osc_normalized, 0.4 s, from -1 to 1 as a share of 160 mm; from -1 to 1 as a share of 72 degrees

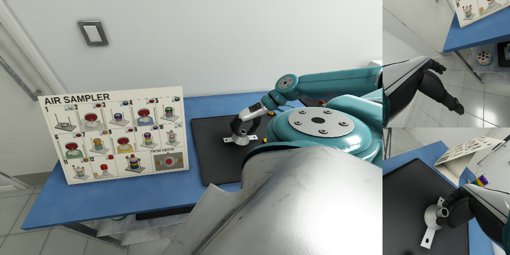R 198 -519 913, 0 0 -100, 81 59 0, 34, tips 15 23 124, 21 71 125, 4 73 125. L 364 196 892, -6 0 -100, -100 0 6, 96, tips 15 12 123, 21 -106 124, 4 -106 125. Base. Head -53 46. Camera 118 -64 1361, 42 -55 -72, -80 -61 0

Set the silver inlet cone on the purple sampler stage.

[0.000, 0.000, 0.000, 0.000, 0.000, 0.000, 0.60, 0.001, 0.035, 0.002, 0.000, -0.042, 0.002, 0.000, -0.040, 0.003, 0.000, 0.000, 0.000, 0.000, 0.000, 0.000, -1.00, 0.000, 0.000, 0.000, 0.000, 0.000, 0.000, 0.000, 0.000, 0.000, 0.000, 0.000, 0.000, 0.000, 0.000]
